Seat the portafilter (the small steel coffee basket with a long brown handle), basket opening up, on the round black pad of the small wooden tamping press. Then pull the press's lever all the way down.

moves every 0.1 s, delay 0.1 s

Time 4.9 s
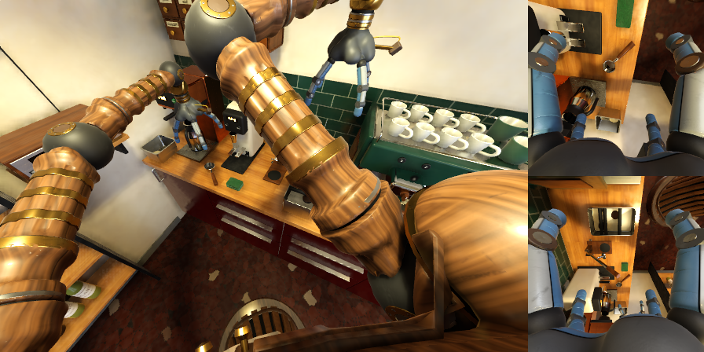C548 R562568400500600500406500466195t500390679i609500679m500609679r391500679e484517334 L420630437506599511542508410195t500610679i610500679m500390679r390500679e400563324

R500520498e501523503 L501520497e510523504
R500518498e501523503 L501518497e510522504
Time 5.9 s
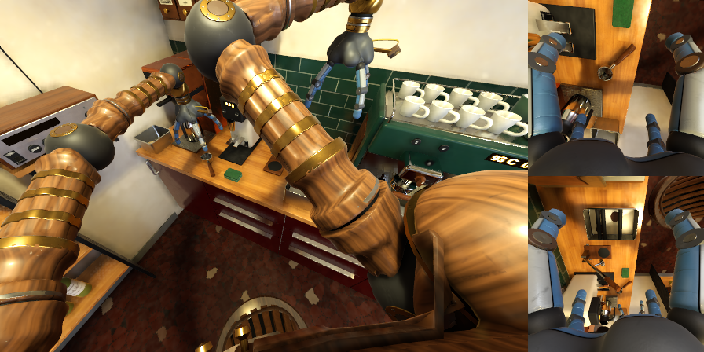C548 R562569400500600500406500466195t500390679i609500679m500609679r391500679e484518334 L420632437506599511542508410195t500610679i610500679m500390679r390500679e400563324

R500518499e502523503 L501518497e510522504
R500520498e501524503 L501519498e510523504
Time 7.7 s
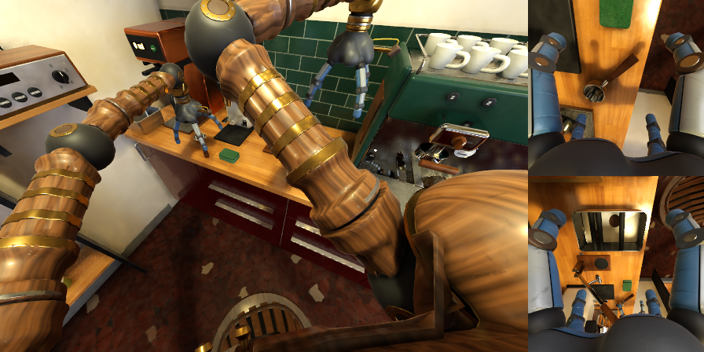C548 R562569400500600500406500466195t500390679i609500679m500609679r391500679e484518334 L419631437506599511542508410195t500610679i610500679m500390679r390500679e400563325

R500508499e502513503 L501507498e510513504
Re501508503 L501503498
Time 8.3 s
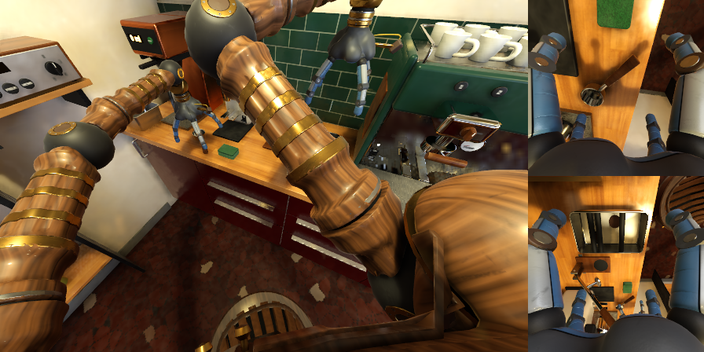C548 R562567400500600500406500466195t500390679i609500679m500609679r391500679e484517334 L420629437506599512542508410195t500610679i610500679m500390679r390500679e400562325

L500505498500501501500
L500510497499501503500
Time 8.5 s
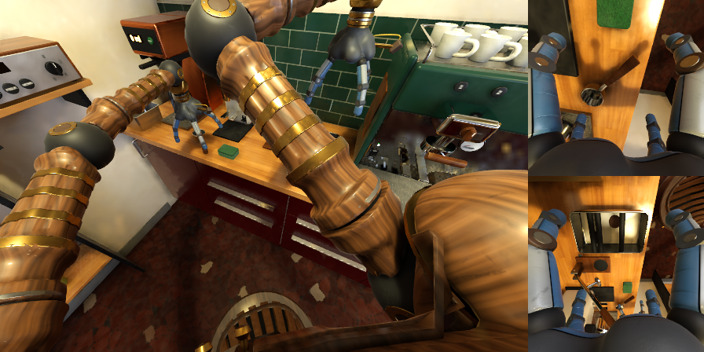C548 R562567400500600500406500466195t500390679i609500679m500609679r391500679e484517334 L420630437506599512542508410195t500610679i610500679m500390679r390500679e400562325

L501519497498500505500
L501525498497500506500
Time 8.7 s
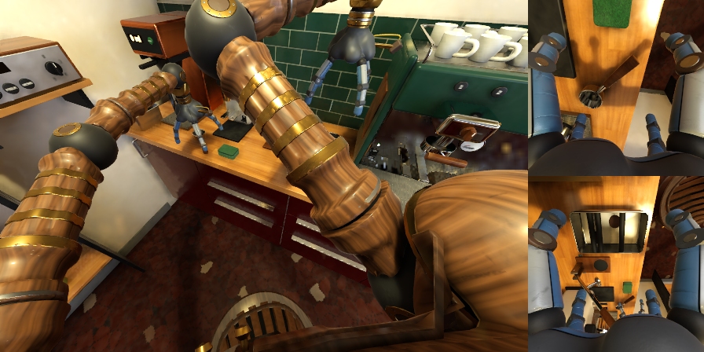C548 R562567400500600500406500466195t500390679i609500679m500609679r391500679e484517334 L420633437503599510541508409195t500610679i610500679m500390679r390500679e402563325

L501526498498500505500
L501522498499500503500
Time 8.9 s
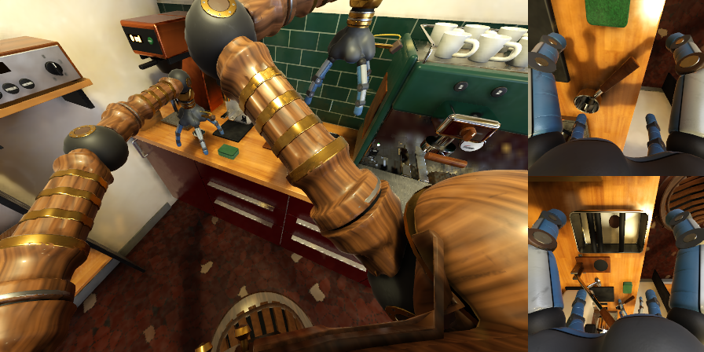C548 R562567400500600500406500466195t500390679i609500679m500609679r391500679e484517334 L420639437499600508540507409195t500610679i610500679m500390679r390500679e406566327

L500521497500500502500
L500519497t500497500i497500500m500503500r503500500
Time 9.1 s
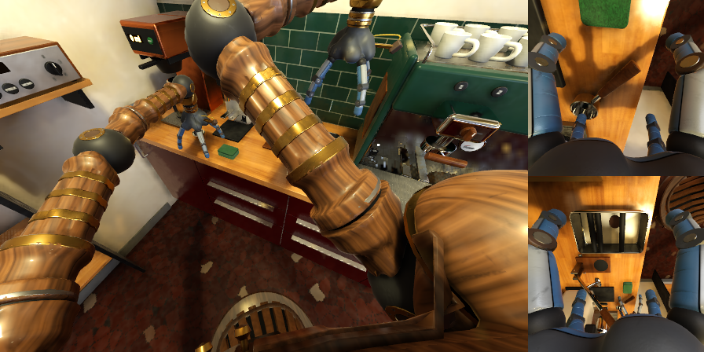C548 R562567400500600500406500466195t500390679i609500679m500609679r391500679e484517334 L420644437498600507540507409195t500610679i610500679m500390679r390500679e408568327

L499515497t500492500i491500500m500508500r509500500
L500511497t500488500i488500500m500512500r512500500
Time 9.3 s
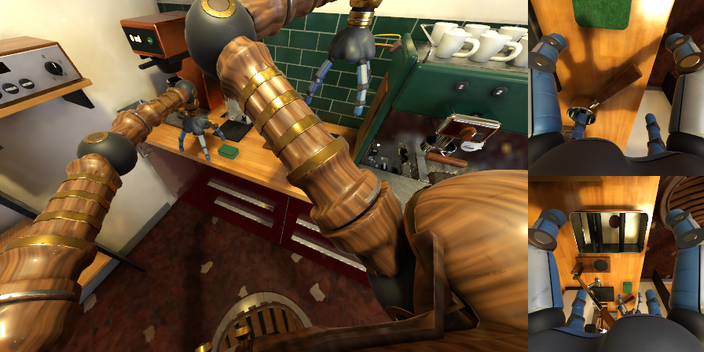C548 R562567400500600500406500466195t500390679i609500679m500609679r391500679e484517334 L420648437497600507540508409195t500608679i608500679m500392679r392500679e408570327

L500506498t500490500i489500500m500511500r511500500
L500501498501500499500t500492500i489500500m500511500r511500500
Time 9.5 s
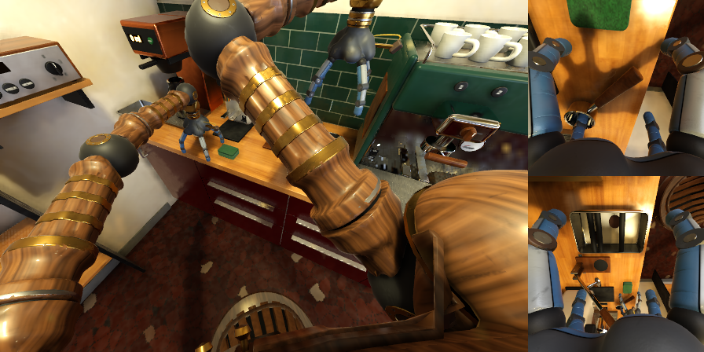C548 R562567400500600500406500466195t500390679i609500679m500609679r391500679e484517334 L420651437497600507540508409179t500600679i599500679m500400679r401500679e409572327

L500498497501500498500t500495500i489500500m500498500r511500500
L500498497501500498500t500495500i489500500m500497500r511500500
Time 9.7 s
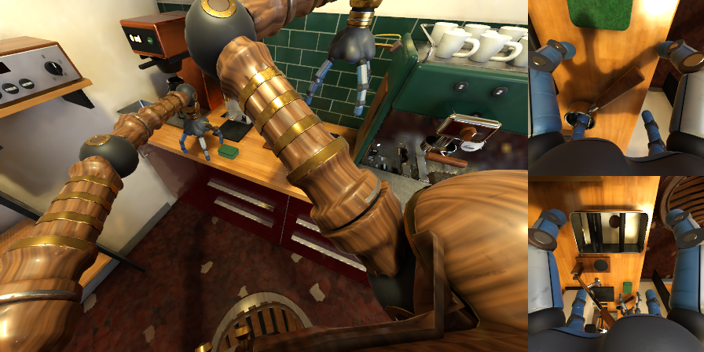C548 R562567400500600500406500466195t500390679i609500679m500609679r391500679e484517334 L419651437498600508541508409171t500595679i593500679m500404679r407500679e408572327

L500499497501500498500t500494500i489500500r511500500
L500499497501500498500t500493500i489500500r511500500
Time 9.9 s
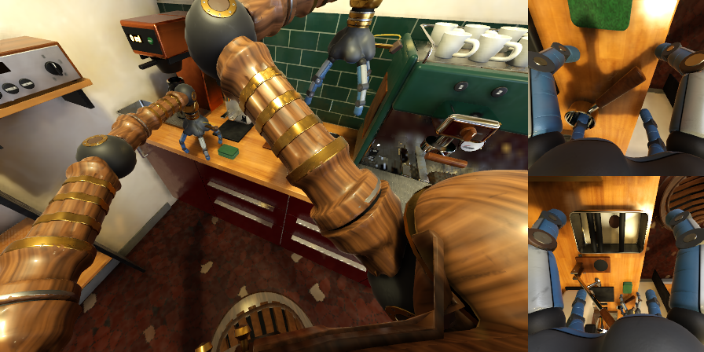C548 R562567400500600500406500466195t500390679i609500679m500609679r391500679e484517334 L420651437499600509541508409171t500592679i586500679m500401679r414500679e407572327

L499499497501500498500t500492500i489500500r511500500
L499499497501500498500t500492500i488500500r512500500
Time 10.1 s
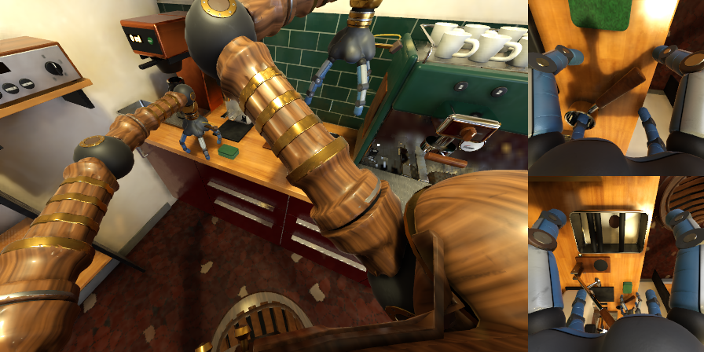C548 R562567400500600500406500466195t500390679i609500679m500609679r391500679e484517334 L420651437501600509541508409167t500587679i579500679m500401679r420500679e406572326

L499499498501500498500t500493500i488500500r512500500
L500499498501500498500t500494500i488500500r512500500
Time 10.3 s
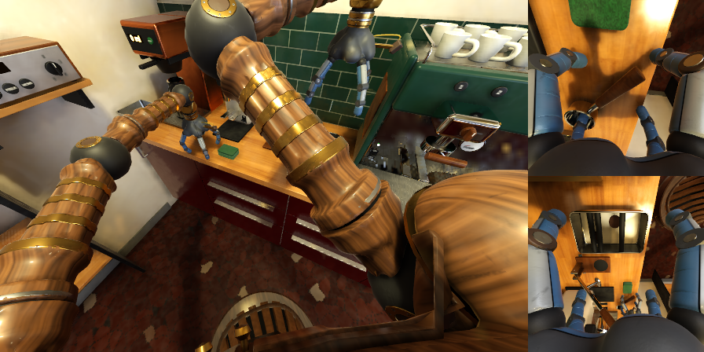C548 R562567400500600500406500466195t500390679i609500679m500609679r391500679e484517334 L419651437502600510541508409162t500582679i573500679m500400679r427500679e404573326

L500499497501500498500t500494500i488500500r512500500
L500499497501500498500t500493500i488500500r512500500
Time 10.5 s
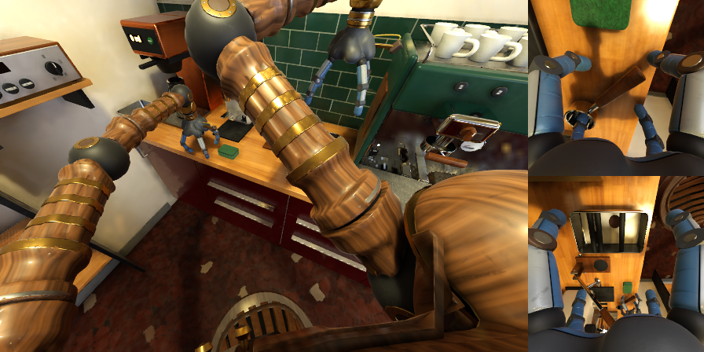C548 R562567400500600500406500466195t500390679i609500679m500609679r391500679e484517334 L419651437503599510541508409158t500578679i566500679m500400679r434500679e403573326

L500499498501500498500t500493500i488500500r512500500
Lt500493500i487500500r512500500
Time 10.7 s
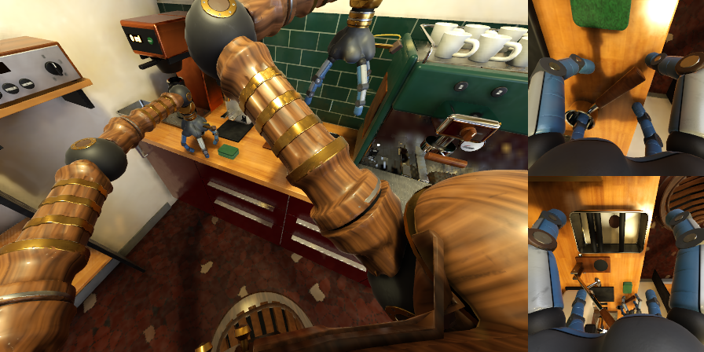C548 R562567400500600500406500466195t500390679i609500679m500609679r391500679e484517334 L419651437505599511541508409154t500574679i558500679m500400679r441500679e402573325

Lt500490500i487500500r513500500
L500499497500500499500t500488500i487500500r513500500
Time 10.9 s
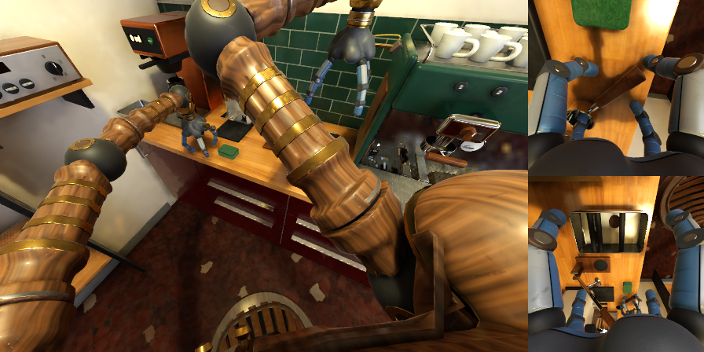C548 R562567400500600500406500466195t500390679i609500679m500609679r391500679e484517334 L419651437505599511541508409150t500570679i551500679m500400679r449500679e401573325

Lt500488500i487500500r513500500
Lt500488500i487500500r513500500
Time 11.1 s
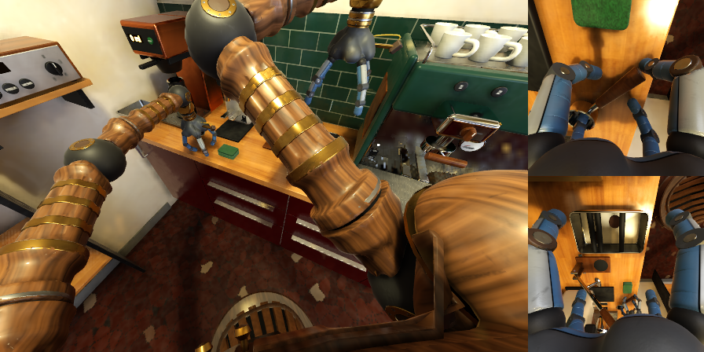C548 R562567400500600500406500466195t500390679i609500679m500609679r391500679e484517334 L419651437506599511541508409142t500562679i543500679m500400679r456500679e401573325

Lt500500499i487500500r513500500
Li487500499r513500499
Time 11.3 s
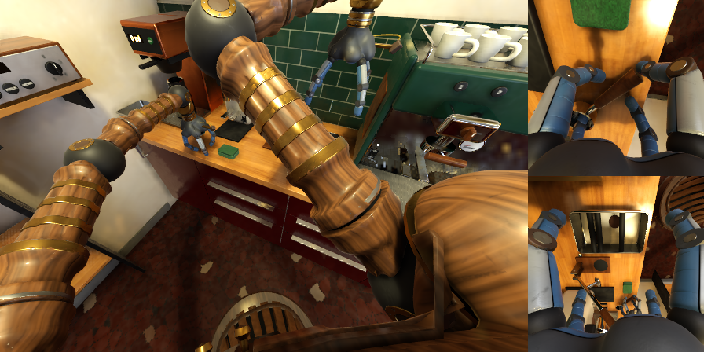C548 R562567400500600500406500466195t500390679i609500679m500609679r391500679e484517334 L419651437506599511541508409138t500557680i536500679m500399679r464500679e401573325

Li487500499r513500499
Lt500485497i486500492m500520503r514500492
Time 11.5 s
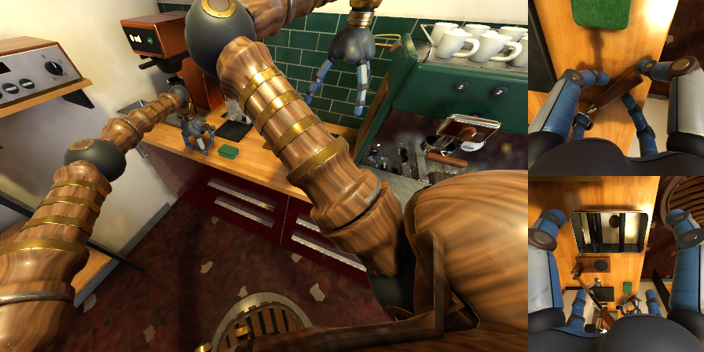C548 R562567400500600500406500466195t500390679i609500679m500609679r391500679e484517334 L419651437506599511541508409141t500560679i528500679m500399679r472500679e401573325

Lt500471492i474500482m500541503r526500482
Lt500464487i467500473m500558498r534500473
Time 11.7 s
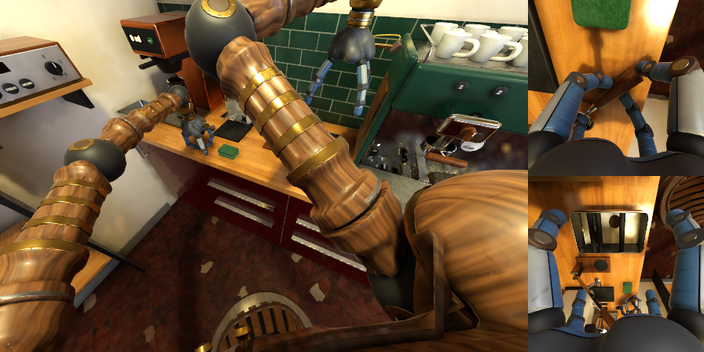C548 R562567400500600500406500466195t500390679i609500679m500609679r391500679e484517334 L419651437506599511541508409135t500557678i519500675m500402679r479500676e401573325

Li473500480m500558498r530500478
Li475500482r528500480
hold
Li476501483
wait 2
L501492498
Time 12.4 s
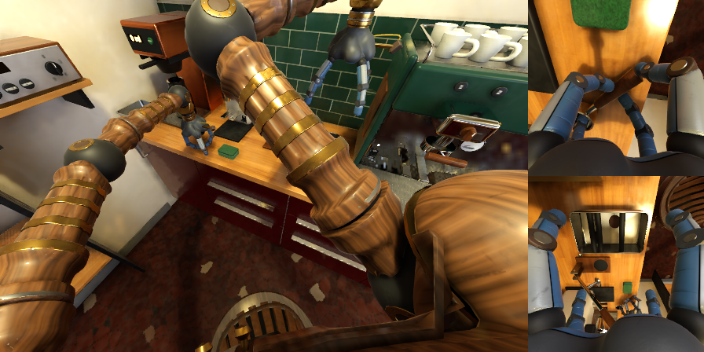C548 R562567400500600500406500466195t500390679i609500679m500609679r391500679e484517334 L419651437506599511541508409133t500555678i517500673m500402679r481499674e401573325

L502484498t500466487i476500484m499557498r527501481
L504471497501501500500
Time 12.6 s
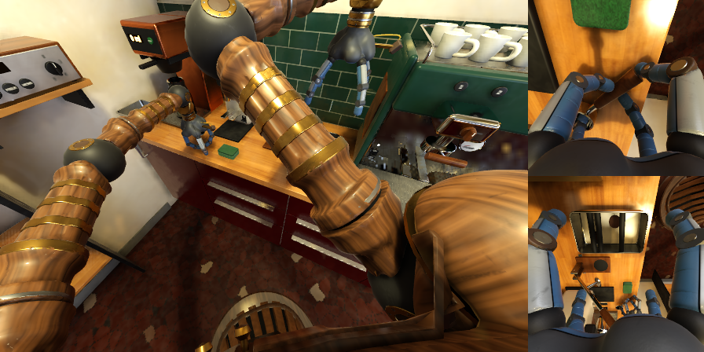C548 R562567400500600500406500466195t500390679i609500679m500609679r391500679e484517334 L419650437506599511541507409133t500555678i517500673m500402679r481499674e401573325

L506460493502502501500
L513463482502505501500
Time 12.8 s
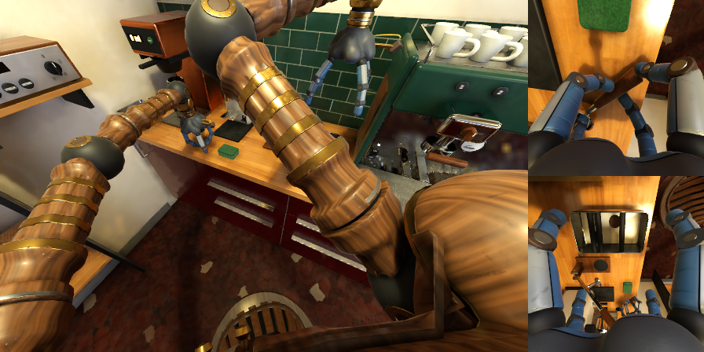C548 R562567400500600500406500466195t500390679i609500679m500609679r391500679e484517334 L420645436507599510541507409133t500555678i517499673m500402679r480500674e400570324

L521474471501509500500
L529487465500512500500i477501485m500556498r527500482
